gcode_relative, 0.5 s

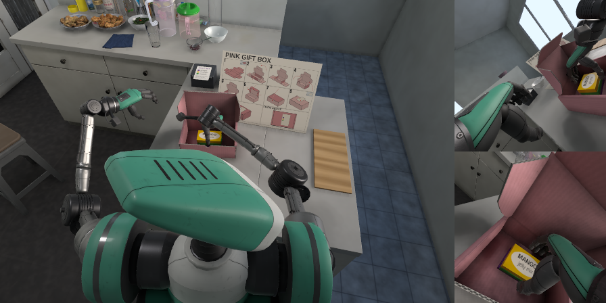R 663 59 859, 1 0 -100, 100 0 1, 74, tips 15 2 125, 21 91 126, 4 92 126, -12 92 121, -27 91 108. L 683 296 961, 40 -36 -84, -62 57 -54, 65, tips 15 -7 124, 21 -87 125, 4 -87 125, -13 -88 122, -27 -88 110. Base. Camera -115 -34 1672, 64 1 -76, 5 -100 2

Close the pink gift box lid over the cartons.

T1 G91 G1 X-53.3 Y-34.9 Z54.6 A0.0 B-2.0 C4.3 S71.3
T1 M100 (thumb) 0.0 1.8 0.0
T1 M100 (index) 0.0 -2.4 0.0
T1 M100 (middle) 0.0 -3.2 0.0
T1 M100 (ring) 0.0 -3.2 0.0
T1 M100 (little) 0.0 -2.1 1.0
